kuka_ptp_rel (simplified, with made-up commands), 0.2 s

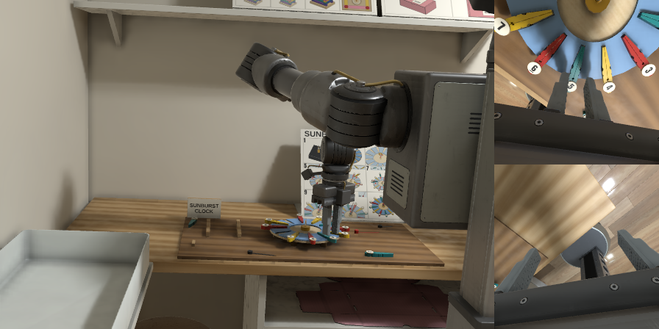R joints 134 43 -118 132 -72 26 -154, 403 -283 258, 0 0 -100, -50 -87 0, 110. L joints 104 27 -124 122 -60 -3 34, 433 208 60, 0 0 -100, 55 -83 0, 22. Torso joints 707. Camera -963 526 488, 98 -6 -19, -6 -100 5

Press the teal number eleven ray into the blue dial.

R: PTP_REL {A1 -0.06, A2 0.01, A3 -0.06, A4 -0.12, A5 -0.01, A6 -0.03, A7 -0.14}
L: PTP_REL {A1 -0.66, A2 -5.93, A3 2.21, A4 1.99, A5 -1.03, A6 -0.60, A7 25.58}
